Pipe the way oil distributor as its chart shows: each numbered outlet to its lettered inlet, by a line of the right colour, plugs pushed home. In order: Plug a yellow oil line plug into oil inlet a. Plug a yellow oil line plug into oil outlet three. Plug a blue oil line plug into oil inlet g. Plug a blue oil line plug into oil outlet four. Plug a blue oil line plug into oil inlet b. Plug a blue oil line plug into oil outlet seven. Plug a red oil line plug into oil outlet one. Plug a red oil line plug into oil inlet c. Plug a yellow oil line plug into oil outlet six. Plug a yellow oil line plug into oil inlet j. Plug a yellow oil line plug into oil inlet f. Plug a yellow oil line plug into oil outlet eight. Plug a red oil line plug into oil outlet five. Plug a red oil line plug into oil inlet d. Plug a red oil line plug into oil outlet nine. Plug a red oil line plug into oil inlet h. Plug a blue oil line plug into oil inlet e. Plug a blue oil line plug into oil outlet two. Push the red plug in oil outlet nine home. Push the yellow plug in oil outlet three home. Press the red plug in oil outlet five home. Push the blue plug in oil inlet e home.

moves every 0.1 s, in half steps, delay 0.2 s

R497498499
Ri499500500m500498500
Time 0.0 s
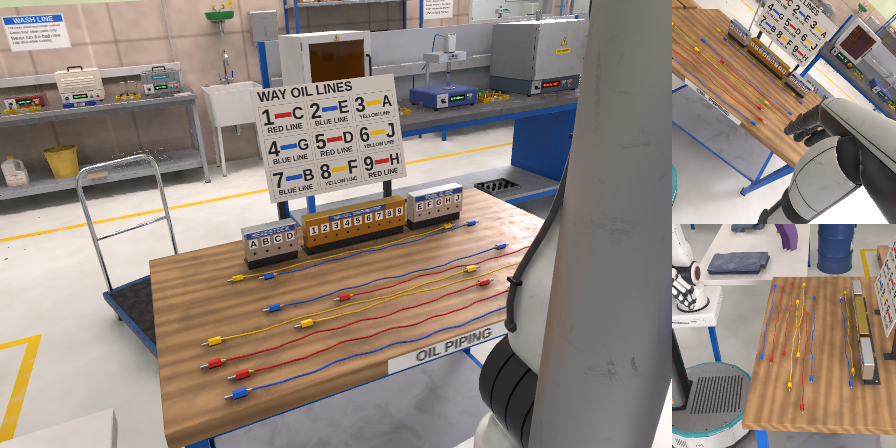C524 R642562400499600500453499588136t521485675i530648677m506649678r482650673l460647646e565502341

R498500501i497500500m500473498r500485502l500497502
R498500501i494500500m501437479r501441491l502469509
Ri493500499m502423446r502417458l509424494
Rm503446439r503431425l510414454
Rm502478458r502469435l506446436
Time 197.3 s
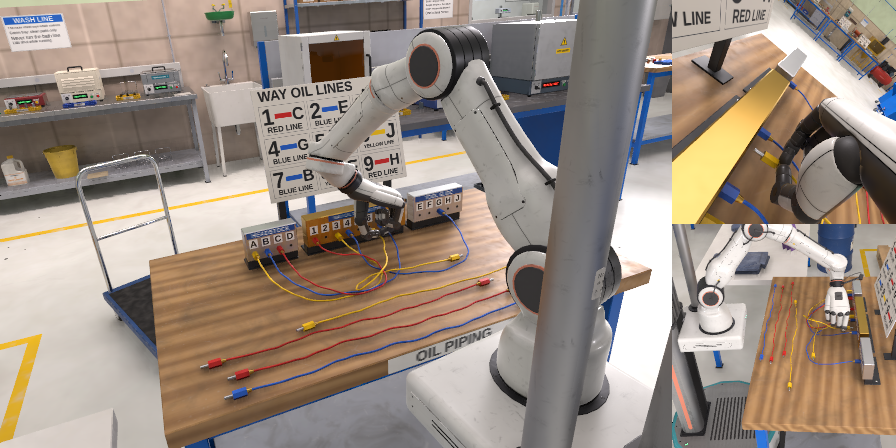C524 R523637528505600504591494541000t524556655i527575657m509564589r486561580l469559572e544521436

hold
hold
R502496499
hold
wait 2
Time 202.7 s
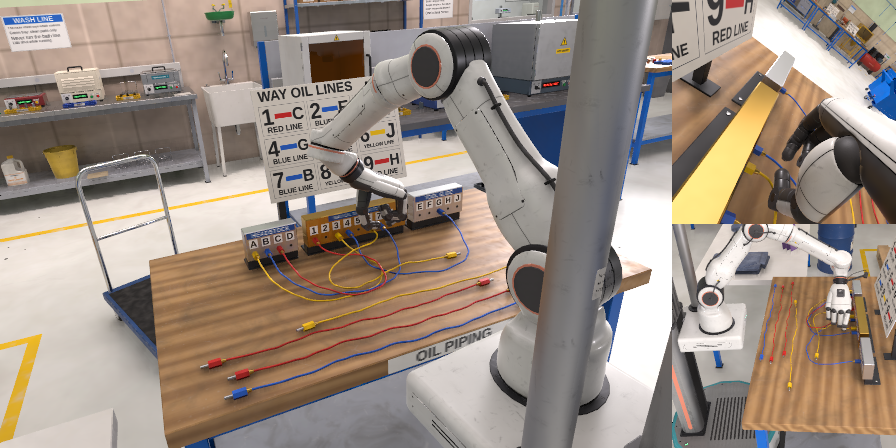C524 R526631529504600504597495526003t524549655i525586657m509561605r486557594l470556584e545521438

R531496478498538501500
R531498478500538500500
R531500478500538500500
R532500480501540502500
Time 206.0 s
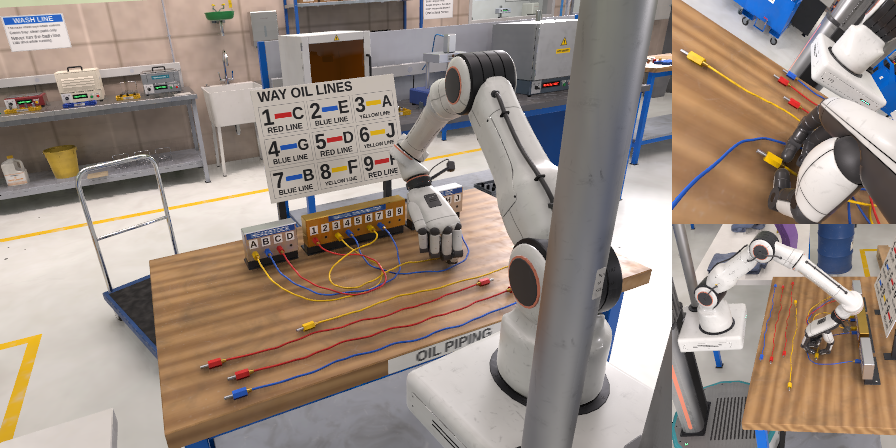C524 R561649514505600501528500404002t524550655i526584656m509562605r486557594l470555585e562532458

hold
R502498499t500504500i500496501
R502494499
R502494499t500504500i500495500
Rt500504500i501494500
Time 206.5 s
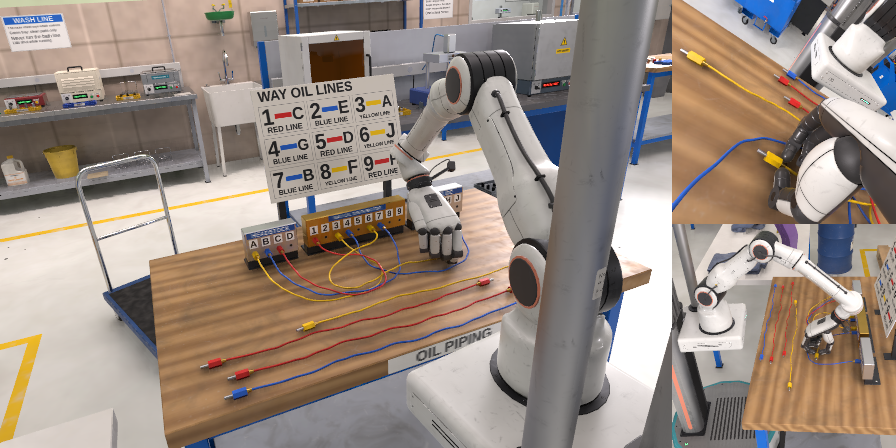C524 R561649514505600501528500404000t524552655i526581657m509562605r486557594l470555585e563532457

Rt500504500i501494500
Rt500504500i500498500
Rt500503498i500496497m500500499r500500499
R499498498t501504497i501494497m500500496r500500496l500501497
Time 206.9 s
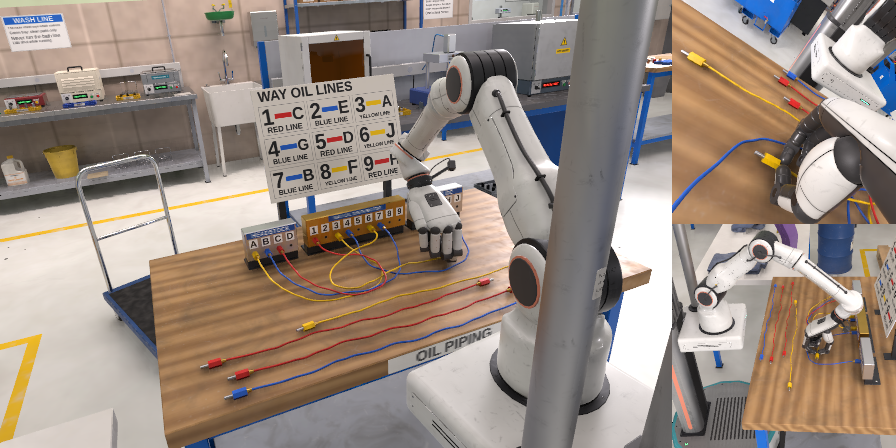C524 R562649514505600501528500404000t524555656i526577658m509562605r486557594l470555585e563532457

R501494497m500499495l501501496
R502488499t501504498m500500495r500500496
R502478499i500496498m500500496r500500496l501501496
R499470498m500500496r500500496
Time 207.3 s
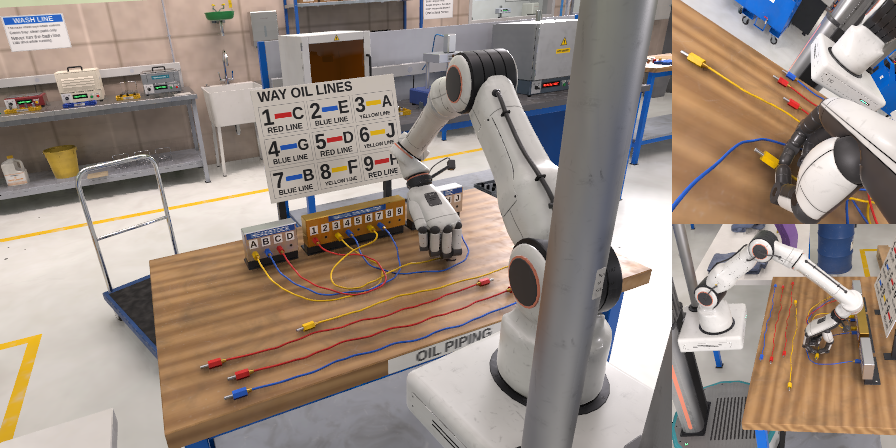C524 R562647514505600501529500404000t525555655i527575657m509561600r486557590l470556581e563531457

R499464498m500500496r500500496l500501497
R502464499m500500496r500501496l500501497
R502478499m500500496r500501496l500501497
Rt501506497m500500496r499501497l500501497
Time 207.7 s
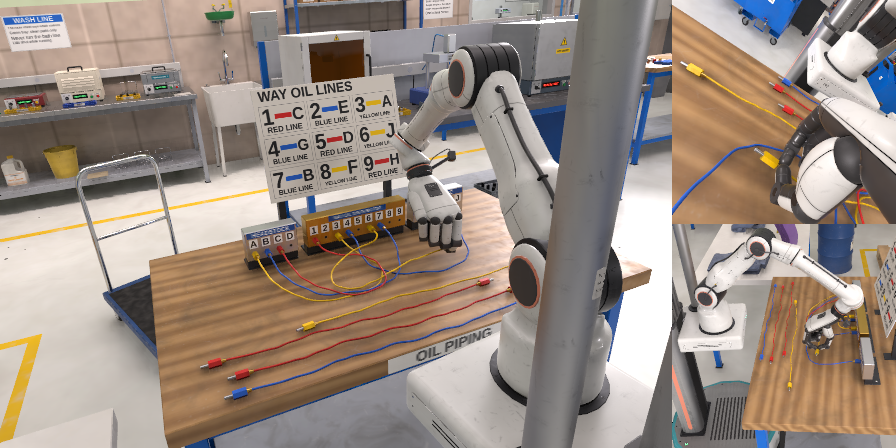C524 R561640514504600502529500404000t525555655i526575657m509562595r486557585l470557577e563528454

Rt501505498m500501496r499501497l500501497
R501498497r499502498
Rt500505498m500501499
R504496500500496500500r500502499
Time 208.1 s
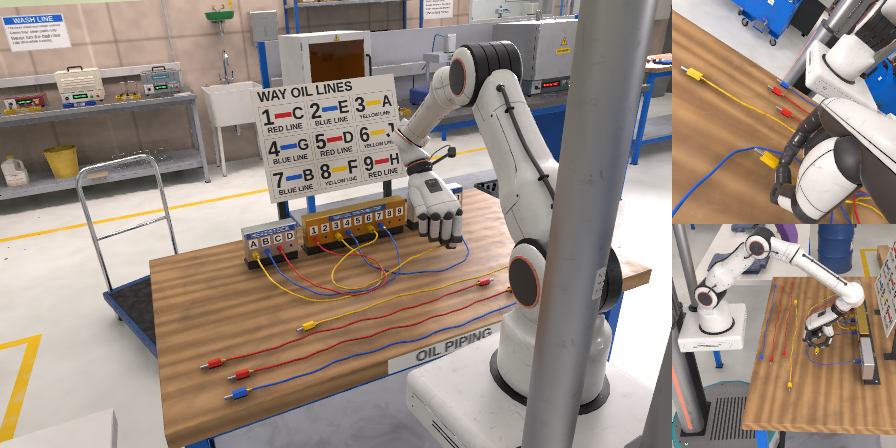C524 R561640514505600501529500404000t525556655i526575657m509563590r486559581l469559573e563528454

R509494504500492500500
R514490508500484500500
R519486512500478500500
R523484514500470500500
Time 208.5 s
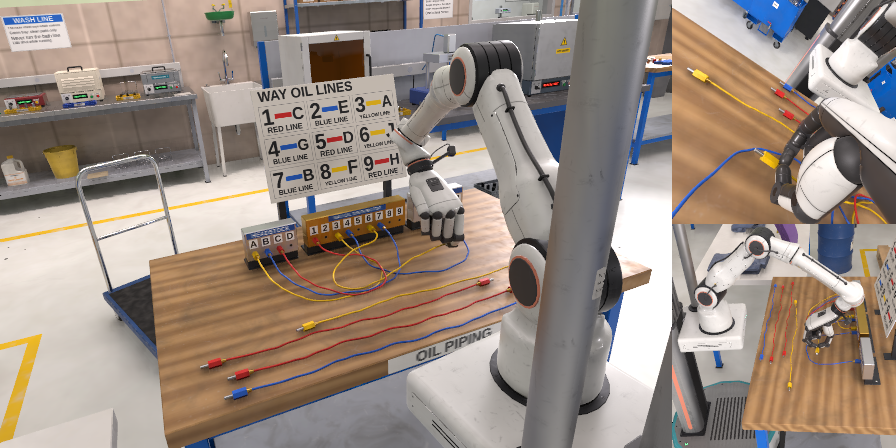C524 R563638515504600502535500406000t524556655i526575657m509563590r486560580l469559573e563528454

R527484516498466501500t501506497i501495497m500501499
R528482518498464501500t501507497i501494497
R531482519500462500500t501508496i502493496r500501499
R531482519500462500500t501509496i502492496l500501500
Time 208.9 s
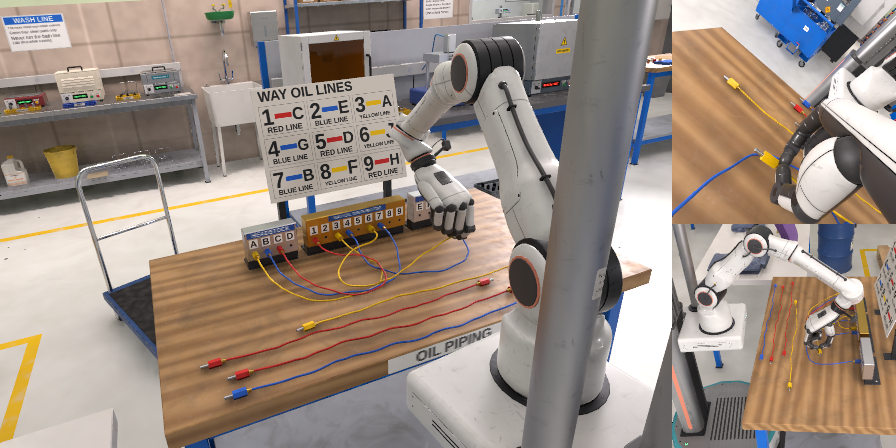C524 R569635519502600501557500418000t524556655i526575657m509564590r486560580l469559573e564526452

R532484520500462500500t501510495i502491495
R532486520500462500500
R532486520498462501500
R532486520497464499500
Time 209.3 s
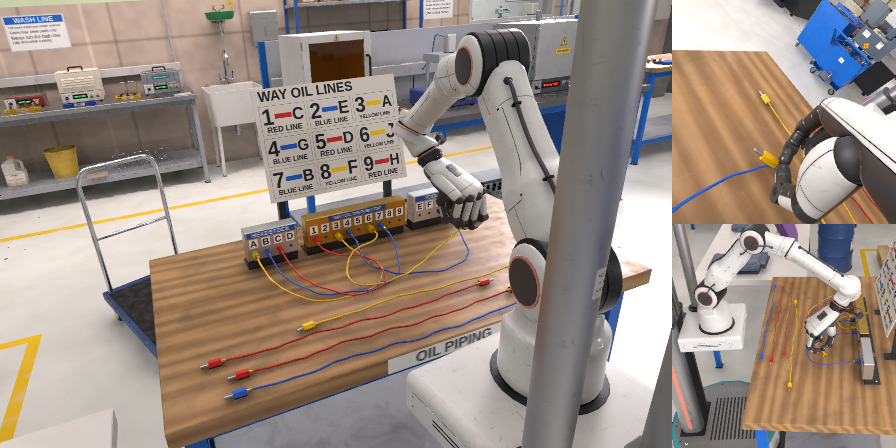C524 R576632524500600501579500438000t524556655i527575657m509564589r486561580l469560572e565523448

R532488520500464500500
R532490520500462500500
R534492521500462500500
R533494522500464500500
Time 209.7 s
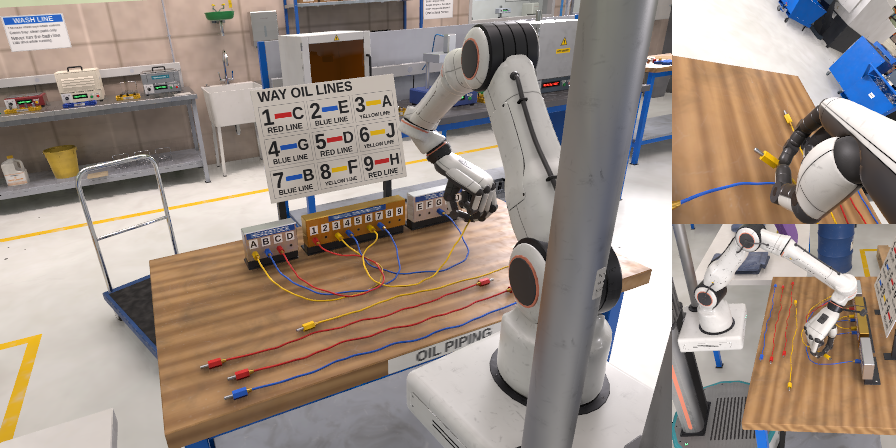C524 R583630529499600499593500464000t524556655i527575657m509564589r486561580l469560572e567520445

R533498522499464498500
R529500524499462498500
R526504526500462500500
R521506529500462500500
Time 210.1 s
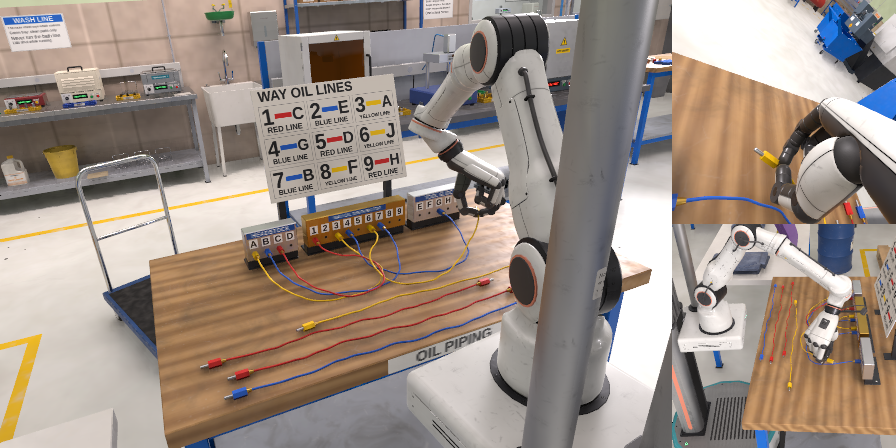C524 R590630534500600497600500492000t524556655i527575657m509564589r486561580l469560572e569518443

R513508532500464500500
R508510535502464499500
R502512537502464499500
R494516544500468500500
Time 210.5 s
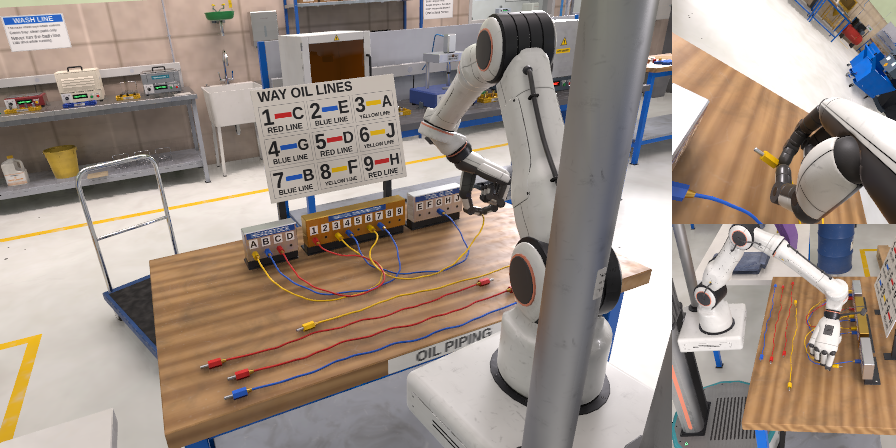C524 R593632542501600495598500521000t524556655i527575657m509564589r486561580l469560572e571518443

R487520551502476499500
R487520544503488501500
R489514531503496501500
R492506517
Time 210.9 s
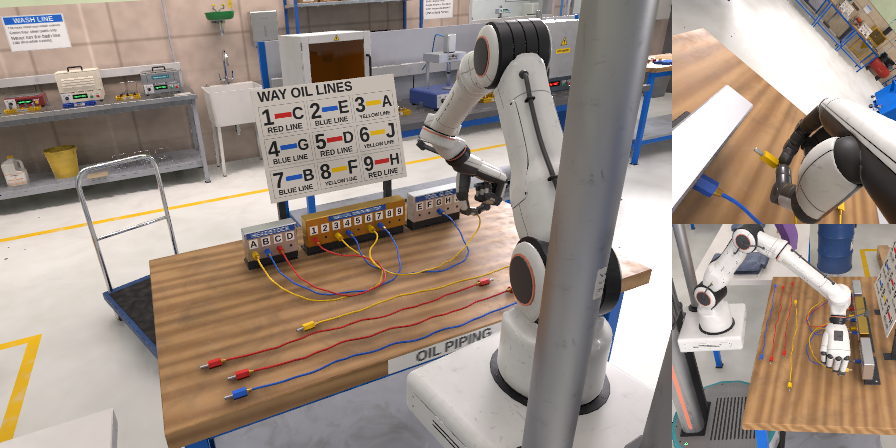C524 R591636552502600494592500539000t524556655i527575657m509564589r486561580l469560572e571522448

R494502506t501509496i501492496
R498498501t501508496i501493496
Rt501505498i500496498m500500499
Rm499500500
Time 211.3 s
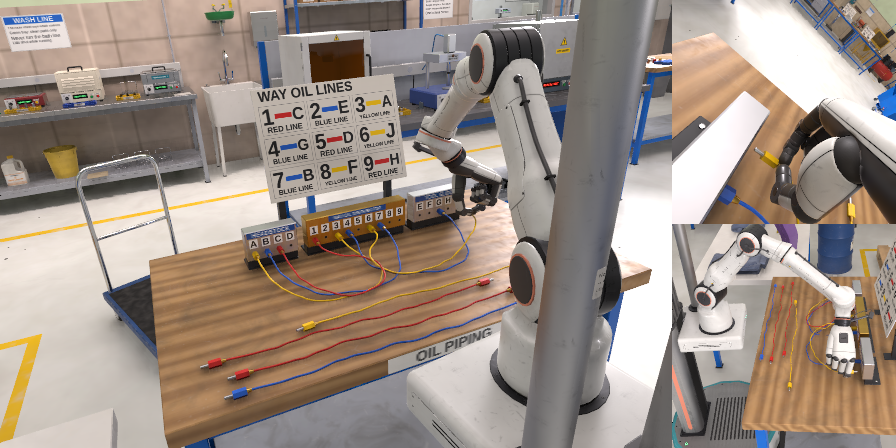C524 R590637555502600495592500539000t524556655i527575657m509564589r486561580l469560572e570523450

Rm500500501
hold
hold
hold
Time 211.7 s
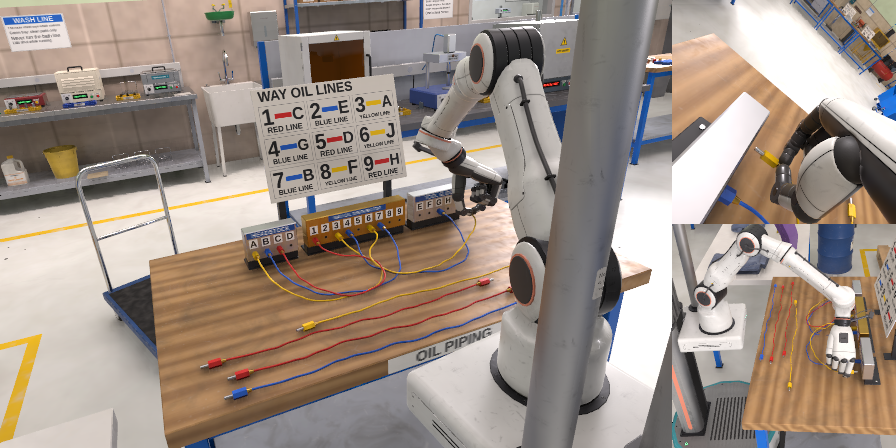C524 R590637555502600495592500539000t525556655i527575657m509564590r486561580l469560572e570523450

R499498498
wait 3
R497500502
R494502509
R492502514
R492498517
R492496514
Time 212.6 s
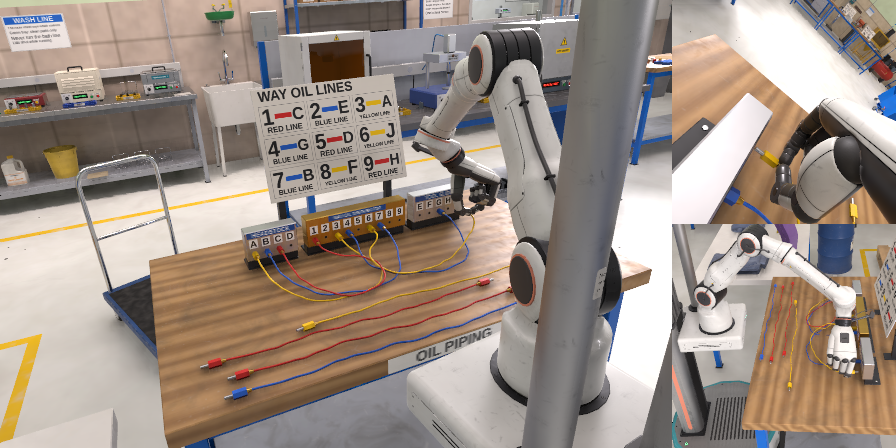C524 R589638556502600495592500539000t525556655i527575657m509564590r486561580l469560572e570525452

R495498508
R498498504
hold
hold
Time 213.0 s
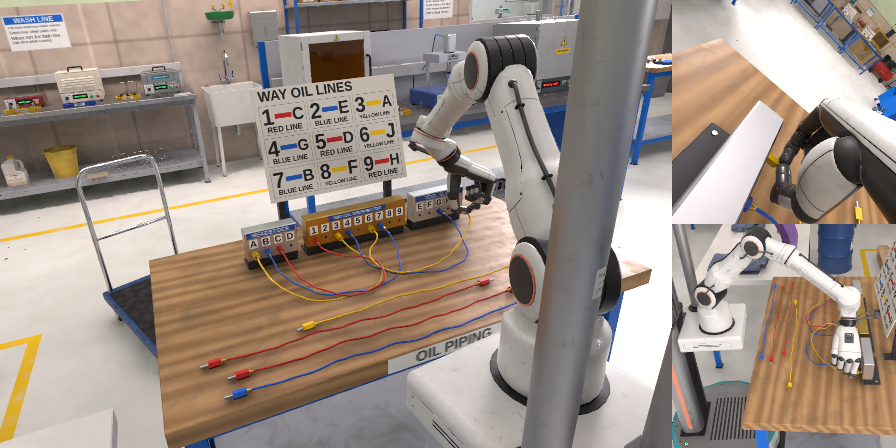C524 R588638559502600495592500539000t525556655i527575657m509564590r486561580l469560572e569527453

R501496502
R500496507
R496496509t501505497i501495497r499500500l501499501
R496496512t501506497i501494497l501499500
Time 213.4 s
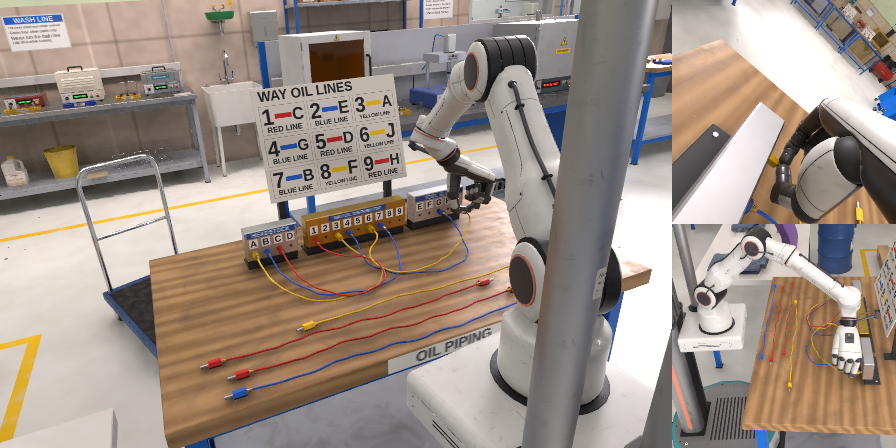C524 R588637560502600495592500539000t524556656i526575657m509564590r486561580l469560572e569527454

R496498512t501507496i501493496m500500499
R494498513t502509496i502492496r500500499
R493496511t503510495i502491495
R493496511t503511494l500501500
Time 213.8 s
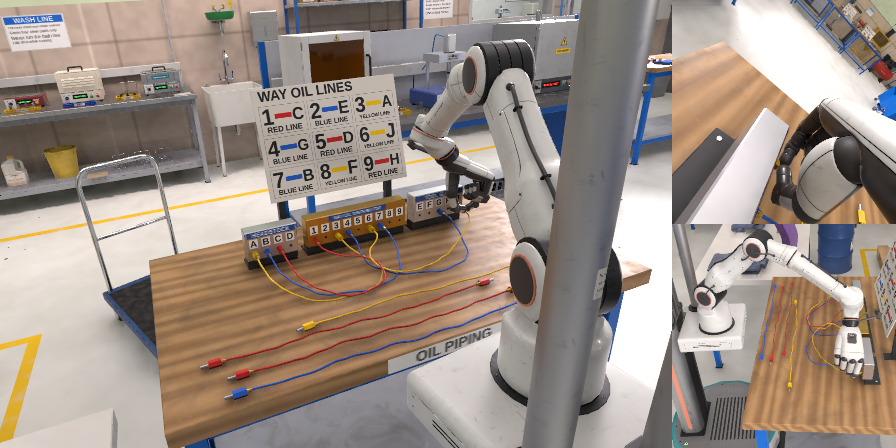C524 R587637562502600495592500539000t522556656i526575657m510564589r485561580l469559572e569529455

R494498509i501490494
hold
hold
hold
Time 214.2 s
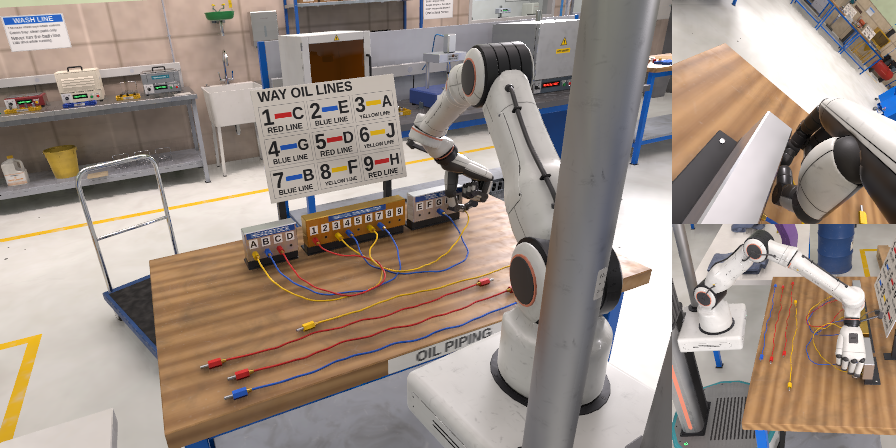C524 R587637563502600495592500539000t522556656i526575657m510564589r486561580l468560572e569529456

Rt502505497i501495497
Rt499500500i500499500
Rt500499500i500501500
Rt500498500i500502500
Rt501497500i500502500
Rt500497500i499503500
Rt501494499i499508499m500499506r500497504l501497503
Rt501496499i499508499r501495505l500498504
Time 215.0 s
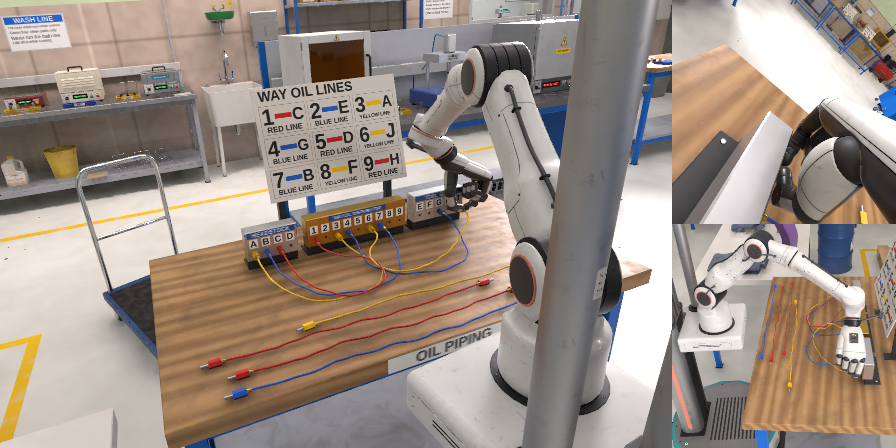C524 R586637563502600495592500539000t522553656i526578658m510564589r486561580l468560572e568529456

Rt502498499m499499508r500498508l501497508
Ri500500499m499500509r500499505l501500505
Ri500498500m500500504r500500504l501500503
R502498496m500500503r500500503l501500502
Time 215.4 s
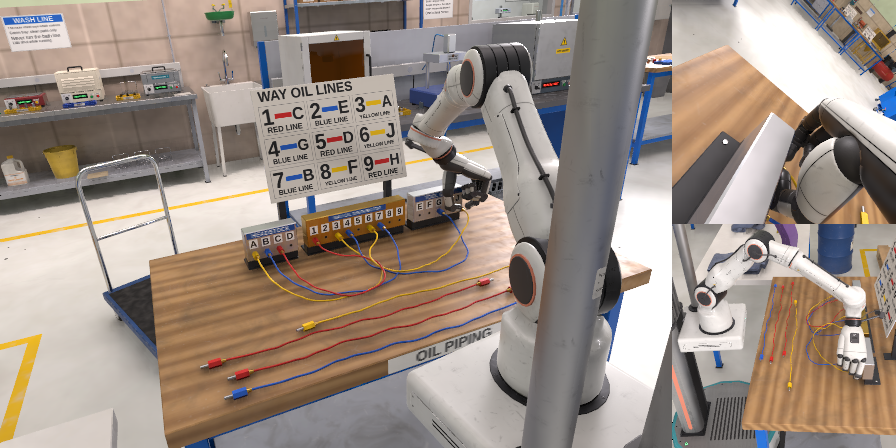C524 R586637564502600495592500539004t524549655i525586657m509562597r486557587l469556579e568529456

R504496491m500500503r500500503l500500502
R505494485r500500503l500500502
R509484477500502500500m500500503r500500503l500500502
R516470466500508500500m500500503r500500503
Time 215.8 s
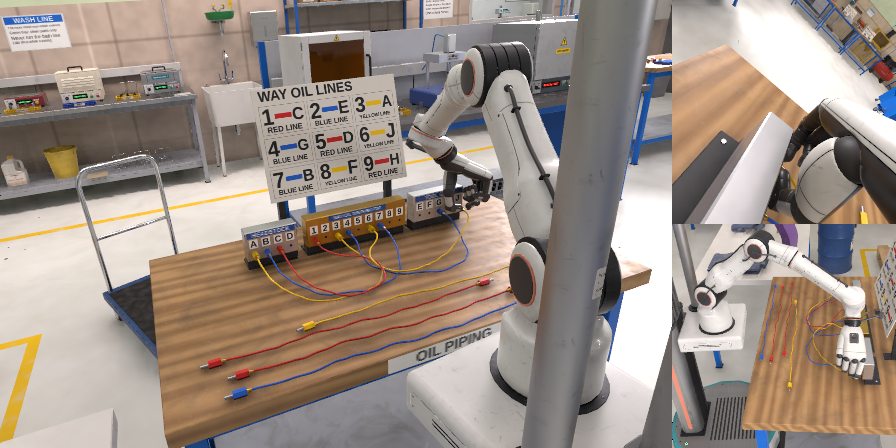C524 R587637563502600495592500539003t524549655i525585657m509562602r486557591l469557582e569528455

R519464459501518502500
R520472457501528502500l501499501
R519486455502536499500
R519494455502538499500l501499501
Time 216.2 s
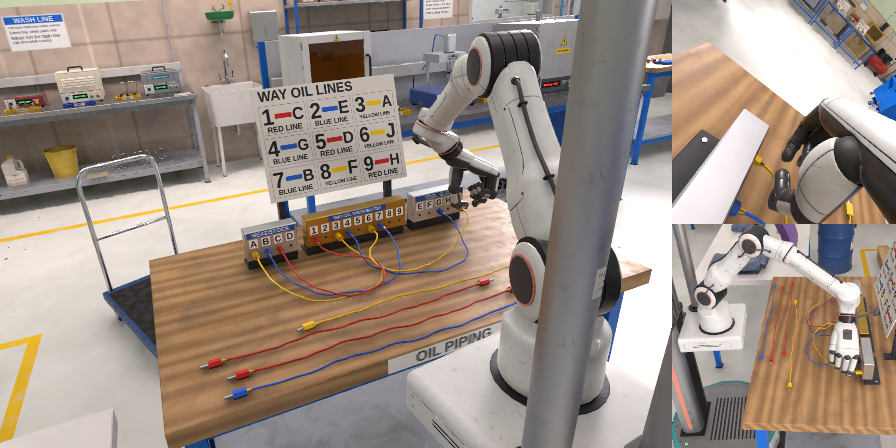C524 R590631556501600497596500530003t524549655i525585657m509562605r486557594l469557583e570523449

R518496453500538500500
R520496452500538500500
R520500452500538500500
R520502452500538500500
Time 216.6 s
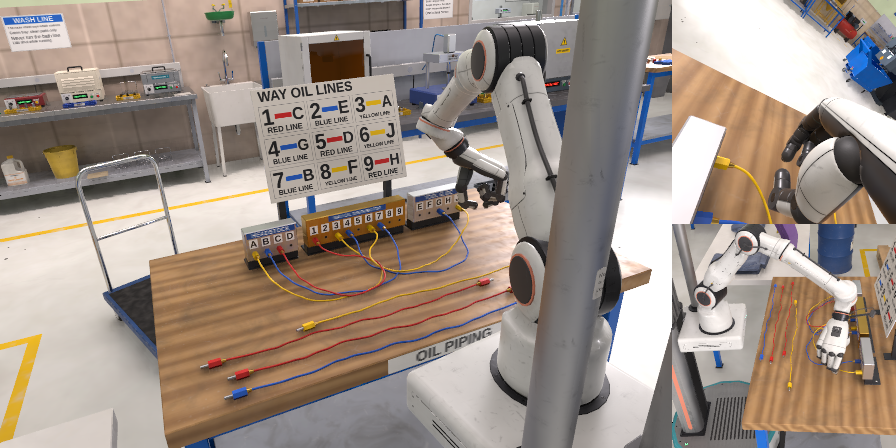C524 R594630546500600499600500502003t524549655i525585657m509562605r486557594l470555584e571522448

R521502454500540500500
R520502452500540500500
R518502453500538500500
R521502454499538498500
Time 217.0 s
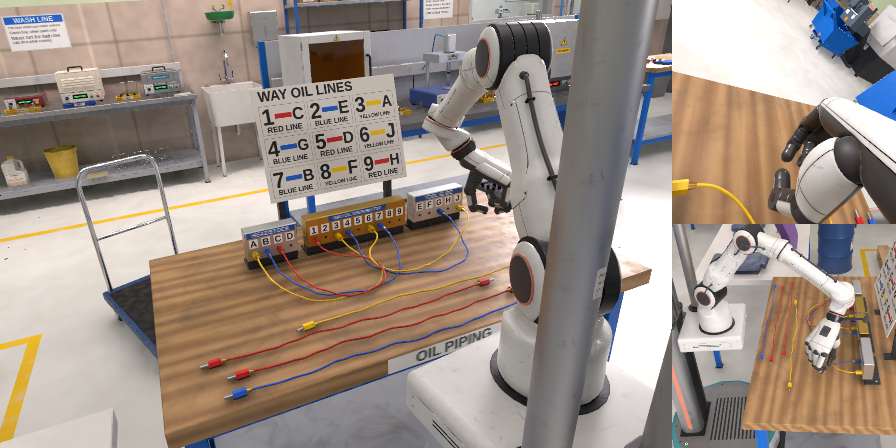C524 R599630536499600501596501472003t524549655i525585657m509562605r486557594l470555584e573521447

R521504454501538497500
R518506453502538499500
R521506454500538500500
R522508456499538498500
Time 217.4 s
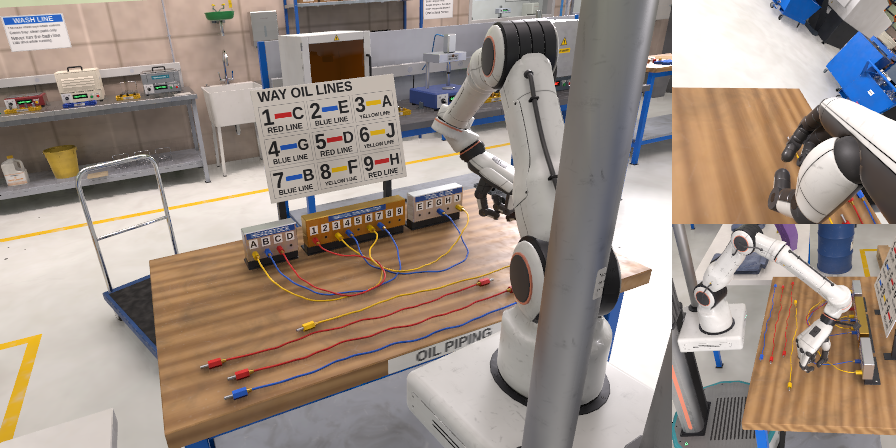C524 R603631526501600502584501446003t524549655i525585657m509562605r486557594l470555584e575520446

R519510455499538498500
R519512455499538498500
R518514458499538498500
R519520459501538497500
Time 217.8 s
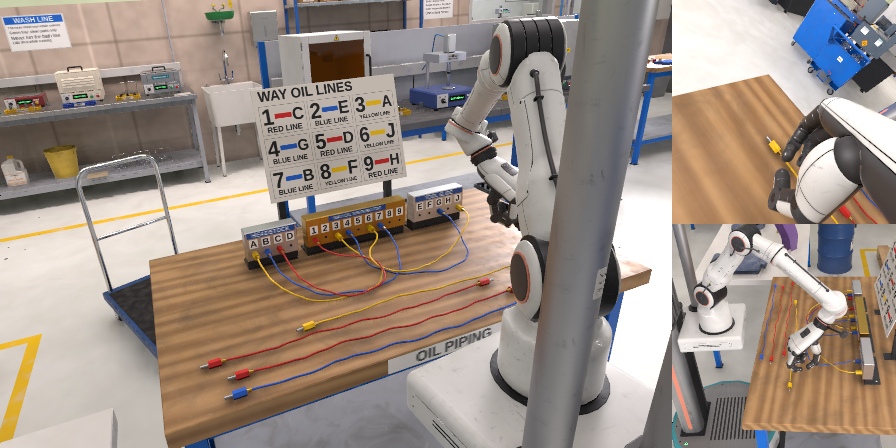C524 R607633517502600503565501424003t524549655i525585657m509562605r486557594l470555584e578520446

R516522466502532499500
R513522473500526500500
R511520479500518500500
R508518486500510500500
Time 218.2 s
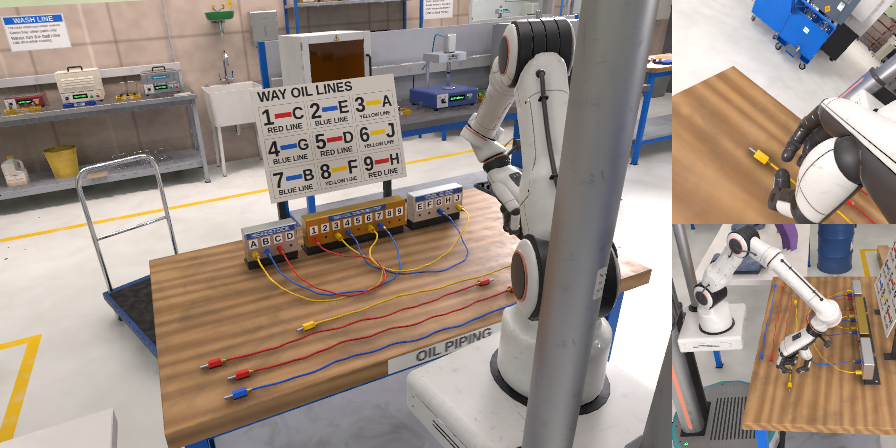C524 R611638509504600503542501409003t524549655i525585657m509562605r486557594l470555584e582521447

R504514491
hold
hold
R501498497500500500500
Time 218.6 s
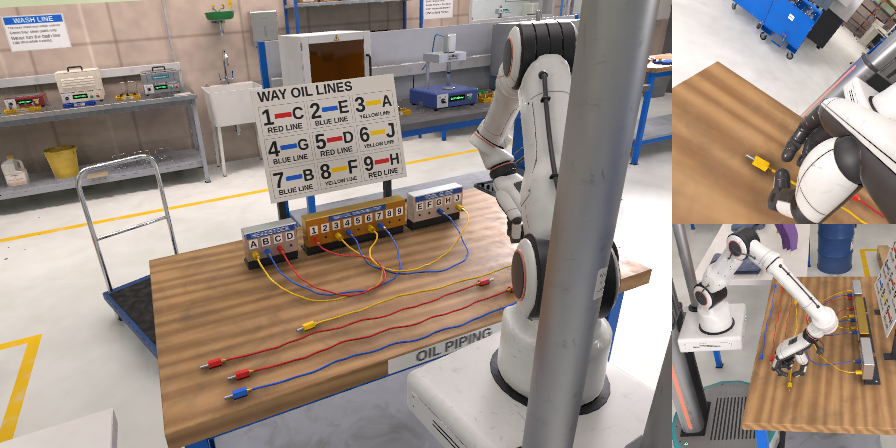C524 R612642506505600502536500407003t524549655i525585657m509562605r486557594l470555584e583522448

hold
R502502499
R504508500
R507518500500498500500
R507526500
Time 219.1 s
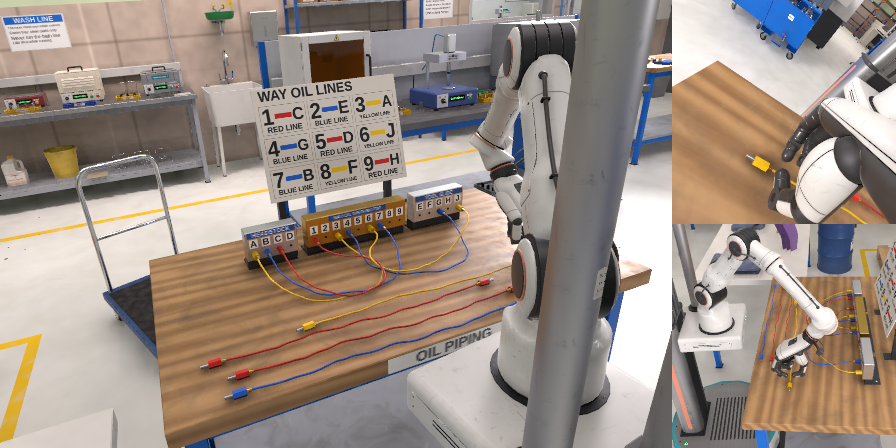C524 R613643506505600502536500407003t524549655i525585657m509562605r486557594l470555584e583523449

R507528500500498500500
R504522500
R501512497
R499504498
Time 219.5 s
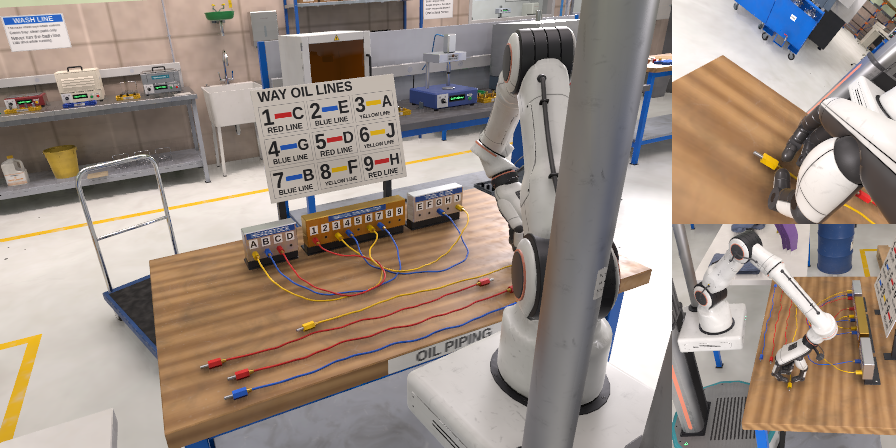C524 R614648507504600502537500407003t524549655i525585657m509562605r486557594l470555584e584525452

R499502498
hold
hold
R499496498t500502500i500498501
R499492498t500505500i500496501
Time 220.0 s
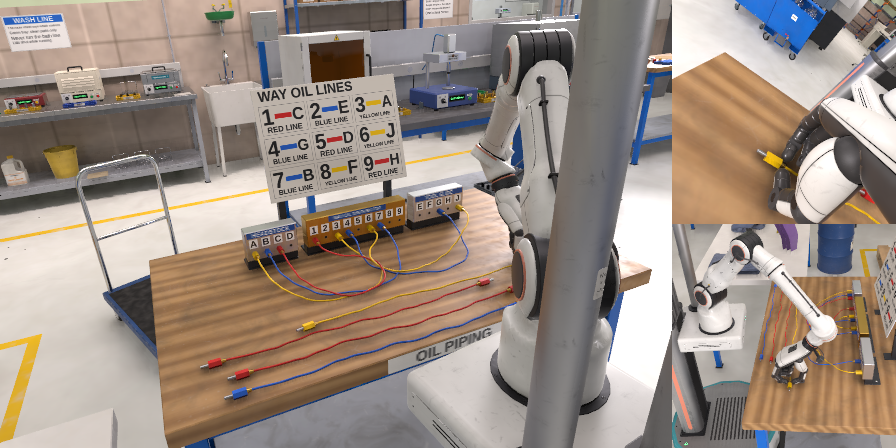C524 R614649507505600502537500407002t524549655i525584656m509562605r486557594l470555584e584525452

Ri501495500
Rt500504500i501494500
Rt500503500i501494500
Rt500503500i500494500
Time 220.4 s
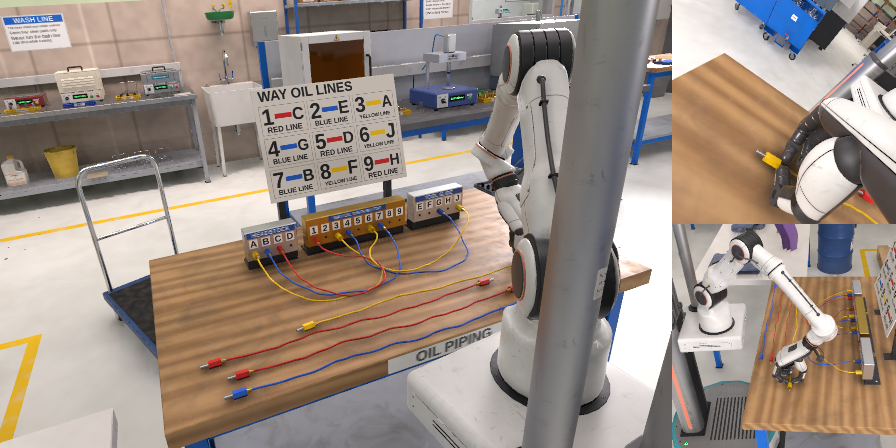C524 R614649507504600502537500407000t524554655i526579657m509562605r486557594l470555584e584525451

Rt500500499i500498498
Rt501504498i501495497m500500498r500501497l500500498
R502494499i501495497m500500496r500500496l500500497
R502488499m500499495r500500496l501500496
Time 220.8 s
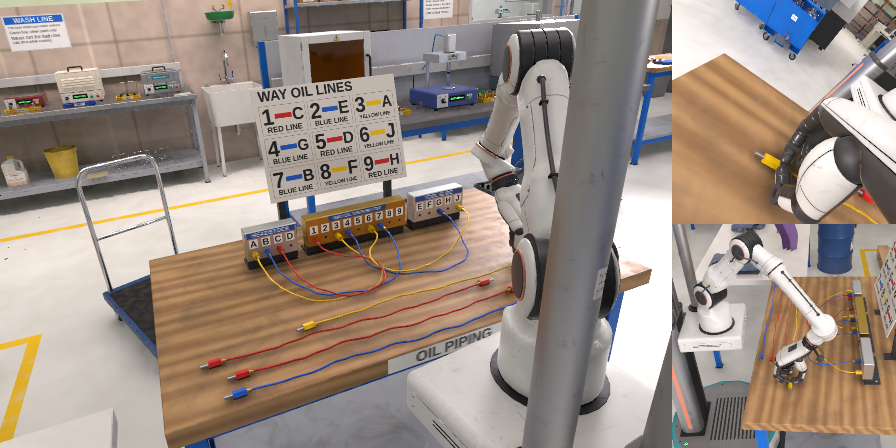C524 R614649507504600502537500407000t524555654i526576656m509562605r486557594l470555584e584525451

R499478498m500500495r500500496l501501496
R499468498m500500495r500500496l501501496
R499462498t501504498m500500496r500500496l501501497
R501464497m500500496r500501496l500501497
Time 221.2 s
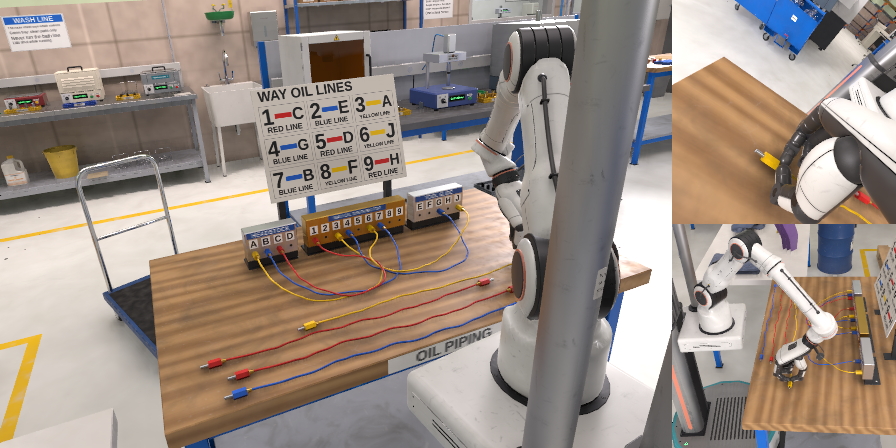C524 R614644507504600502537500407000t524555655i527575656m509562598r486557588l470556579e584523449

R501478497m500500496r500501496l500501497
R499494498499500498500m500500496r499501496l500501497
R499500498m500501496r499501497
Rr499502498l500501498
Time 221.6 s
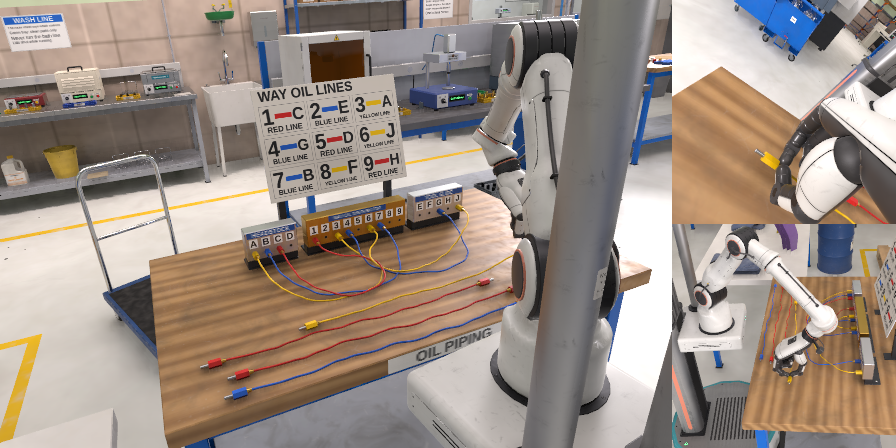C524 R614639507505600502537500407000t524555655i526575656m510562593r486558583l470558575e583521447

Rm500502498
R496496500500496500500r500502499
R489492505500490500500
R479488508498482501500
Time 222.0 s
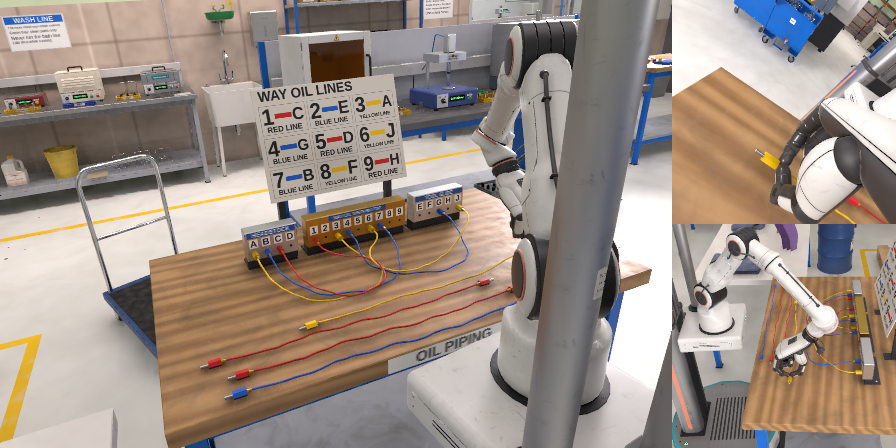C524 R614639507505600502539500408000t524555655i526575656m510564590r486560581l469559573e583521448

R471484514498474501500
R466480517498466501500t500505498i501496498
R462480519498464501500t500506497i501495497r499501499
R461480517498462501500i501494497m500500499
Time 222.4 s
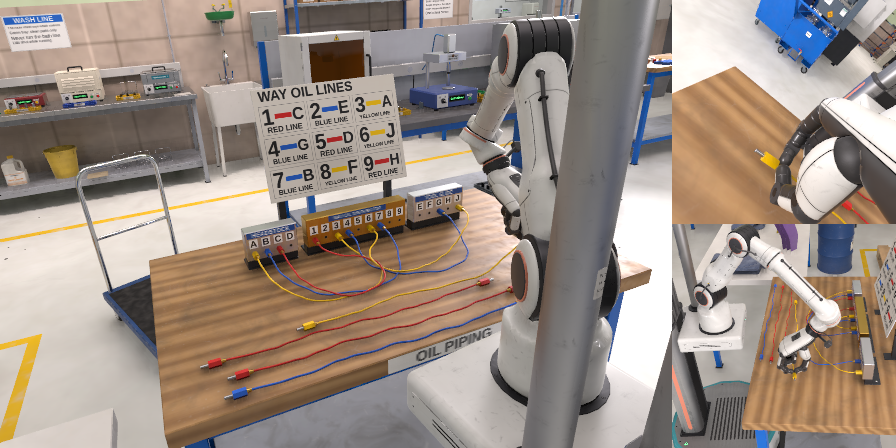C524 R608636510504600501556499417000t525555655i527575656m510564590r486560581l469559573e579520446

R462482519498462501500t501507496l500501499
R462482519498462501500t501508496i501492496r500501499
R461484520498462501500t502509496i502492496
R462484519498464501500
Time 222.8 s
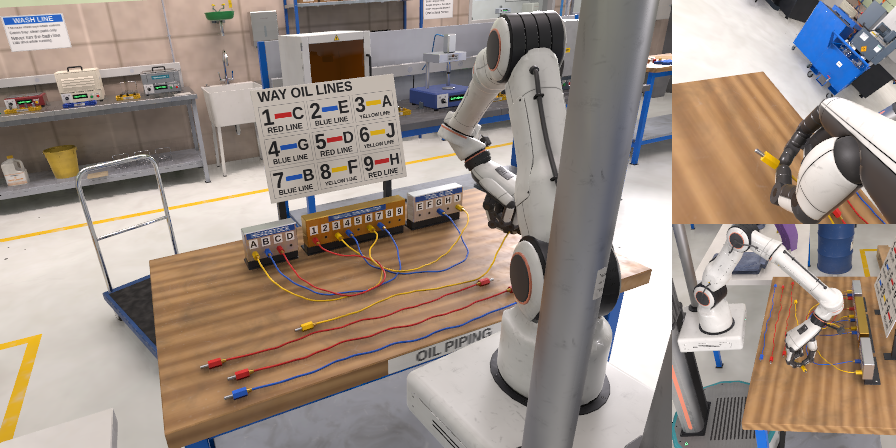C524 R600633515503600500577498437000t524555655i526575656m510564589r485561580l469560572e574517443

R461486520498464501500
R461490520499462498500t501509496i501492496
R461492520499462498500t501509495
R461492520498464501500
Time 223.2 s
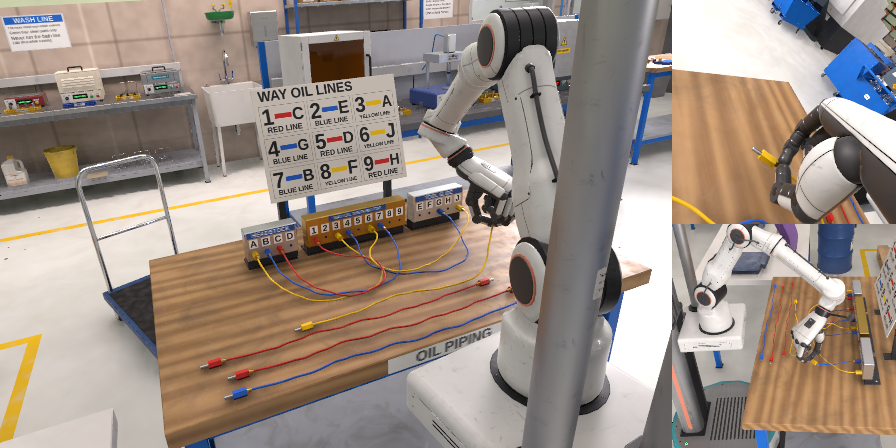C524 R591630520503600499592497462000t525556655i527574656m510564589r486561580l469560572e570516440

R461496520498464501500t501510495
R462500522500462500500
R464502525500462500500
R466504529499464498500
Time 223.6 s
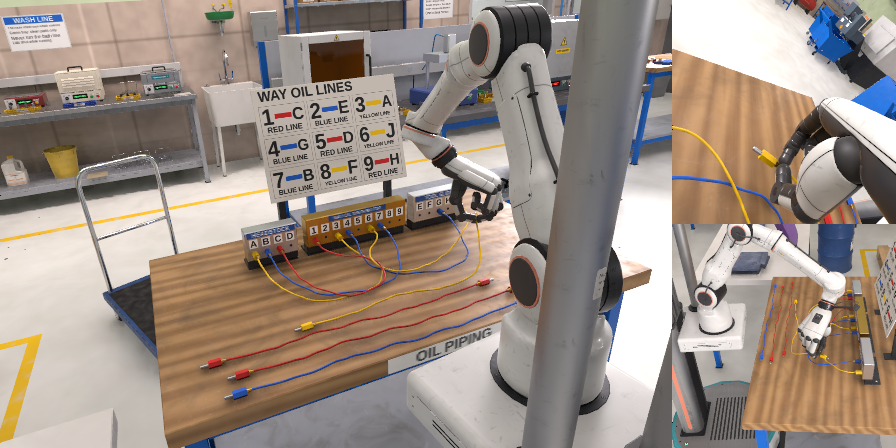C524 R582630525504600498599496490000t524556655i527574657m510564589r486561580l469560572e566515437

R469508529499464498500
R471510533500462500500
R474512533500462500500
R473516540500466500500
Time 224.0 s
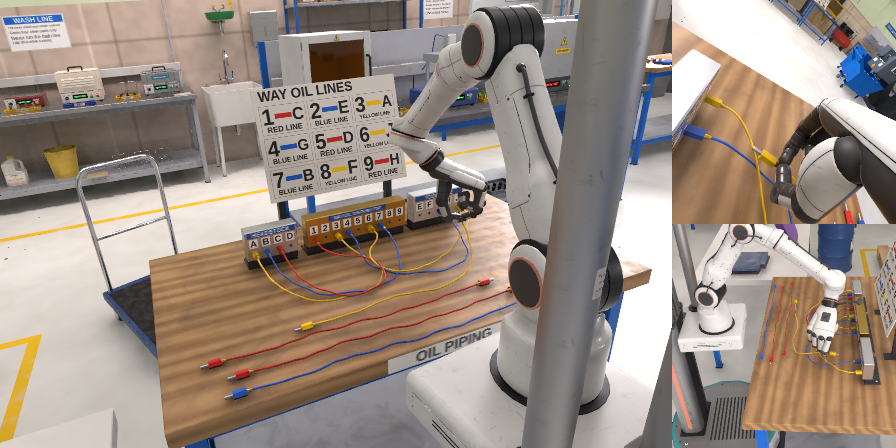C524 R575631532506600497598495519000t524556655i527574657m510564589r486561580l469560572e564515438

R473518548500470500500
R478518547500482500500
R485516536
R491508523
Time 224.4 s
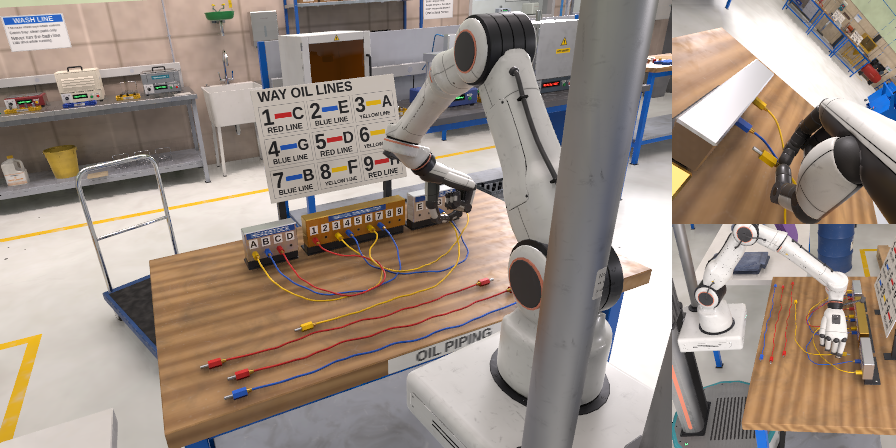C524 R569636542507600496592495539000t524556655i527574657m510564589r486561580l469560572e561519442

R496502509
R499498503t501508496
R502498499503498501500t501505497i501495497r500500499
R502498499t500505498i500496498
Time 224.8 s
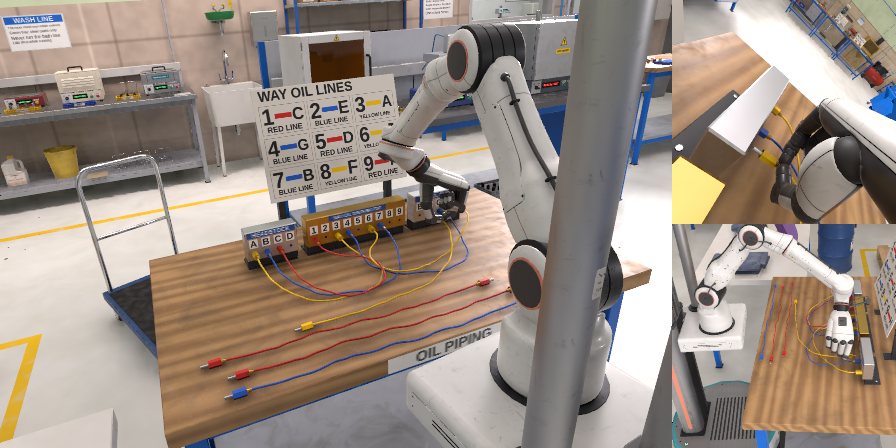C524 R568637545507600497592495539000t524556655i527574657m510564589r486561580l469560572e560521445

Rr499500500l501500501
Ri501496498m500500501r500500501
Rl501499501
R500498500
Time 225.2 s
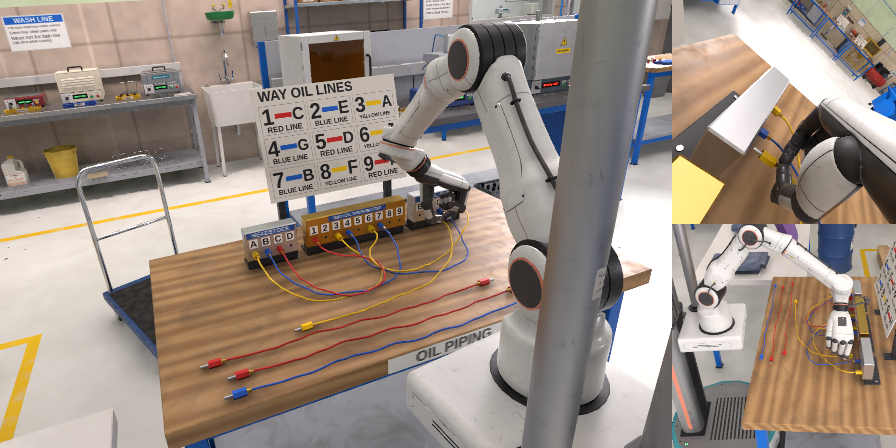C524 R568637546507600498592494540000t524556655i527574657m510564589r485561580l469560573e561521445

R498498504
R496498509
R493498516
R493498516
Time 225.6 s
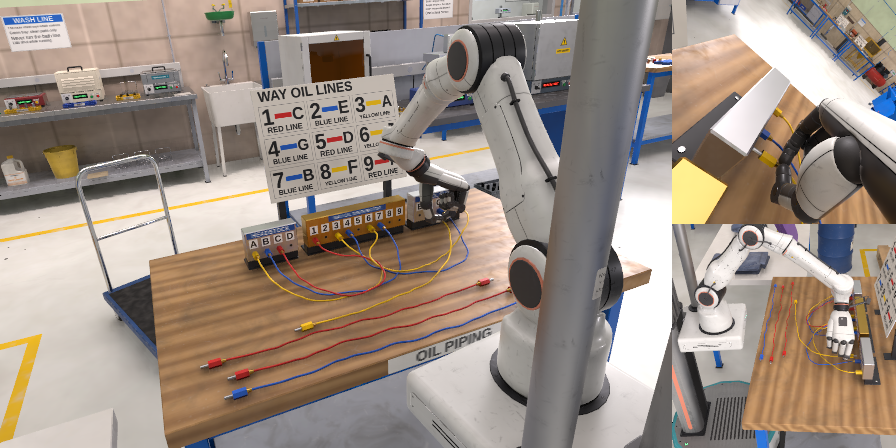C524 R567637547507600498592494540000t524556655i527574657m510564590r486561580l469559573e560521445

R495498510
R497498507
hold
hold
